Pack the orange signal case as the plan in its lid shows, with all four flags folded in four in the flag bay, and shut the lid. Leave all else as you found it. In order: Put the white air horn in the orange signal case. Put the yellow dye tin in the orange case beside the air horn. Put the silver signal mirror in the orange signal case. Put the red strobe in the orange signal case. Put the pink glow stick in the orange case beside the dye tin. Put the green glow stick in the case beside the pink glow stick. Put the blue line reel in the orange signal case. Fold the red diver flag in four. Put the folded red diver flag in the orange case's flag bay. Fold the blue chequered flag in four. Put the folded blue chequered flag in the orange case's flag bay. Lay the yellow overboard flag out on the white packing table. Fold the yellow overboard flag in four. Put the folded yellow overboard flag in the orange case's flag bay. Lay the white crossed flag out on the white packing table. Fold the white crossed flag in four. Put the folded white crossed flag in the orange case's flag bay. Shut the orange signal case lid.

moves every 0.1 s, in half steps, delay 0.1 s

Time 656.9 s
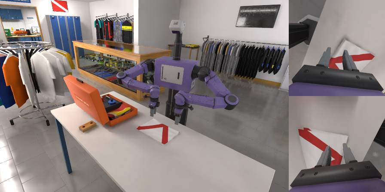C524 R522673543498600497540503592039e454608592 L568673517498600497461497408039e652620503

R461496437503452498503e505500493 L480500514504452500503e473512493
R465498437502452499500 L477500516504452500500e471512494
R470500437502452499500 L477502516503452498500e471514494
R479504436502450499500 L472504516502452499500
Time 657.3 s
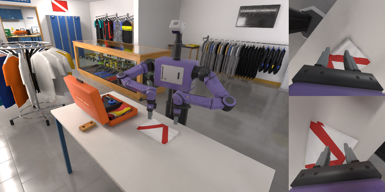C524 R516672533500600499515501599045e455608591 L565673519499600499485499401045e647622502

R485508435500452500504 L471508517502452499504
R492512435500452500500 L470510520500452500500
R498514434500452500500e531516466 L470512520500452500500e464518498
R501514434500452500500e534518464 L468512521500452500500e463520501
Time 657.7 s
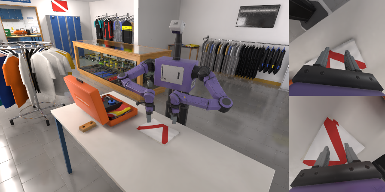C524 R513673523500600500489500599049e458609586 L561674522500600500511500401049e642624501

R503516433498452501503e537520464 L467512522501452502503e463522503
R503516433498452501500e539516463 L467512522501452502500e462520502
R503516433497452499500e541514462 L467512522501452502500e462518502
R503514433497452499500e543512463 L467512522500452500500e462516502
